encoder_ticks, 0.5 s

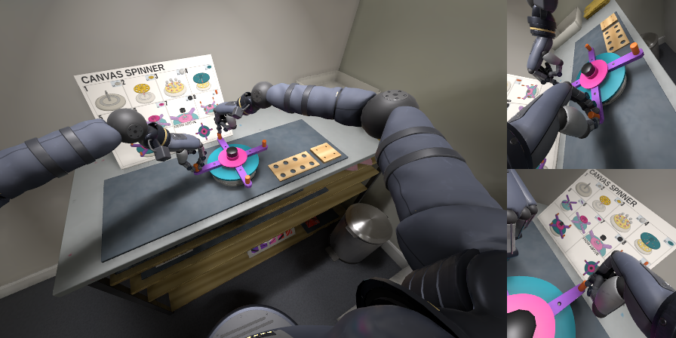R joints 91 33 -101 70 111 -29 -14, 701 -95 948, 14 25 -96, 73 63 27, 0, tips 21 44 81, 17 50 125, 6 44 75, -10 40 66, -22 39 59. L joints 87 31 -91 91 91 -50 -6, 562 16 934, 2 -2 -100, -42 91 -2, 6, tips 15 -36 124, 23 -55 125, 6 -58 125, -10 -43 56, -22 -42 50. Torso joints 650. Base. Camera 117 -24 1361, 65 -22 -73, -32 -95 0
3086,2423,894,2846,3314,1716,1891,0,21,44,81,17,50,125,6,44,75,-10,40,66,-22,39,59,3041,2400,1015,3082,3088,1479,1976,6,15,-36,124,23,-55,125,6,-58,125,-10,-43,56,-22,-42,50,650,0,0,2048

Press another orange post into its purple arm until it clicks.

3067,2407,882,2819,3311,1710,1886,0,21,44,81,17,47,124,6,44,75,-10,40,66,-22,39,59,3032,2391,1012,3063,3096,1476,1961,0,17,-51,119,22,-49,123,5,-50,122,-10,-43,56,-21,-42,50,648,0,0,2048
